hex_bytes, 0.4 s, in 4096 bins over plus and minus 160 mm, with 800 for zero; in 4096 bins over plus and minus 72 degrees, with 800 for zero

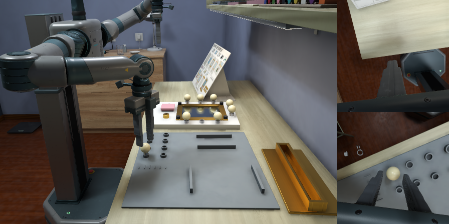R -95 440 885, 0 100 0, 56 0 83, 47. L -65 210 1750, 0 100 0, -5 0 -100, 0. Base. Camera 512, -1 36 93, 100 3 0

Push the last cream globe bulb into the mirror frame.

80F801903800800800A2A800800800800800800FF9800800800
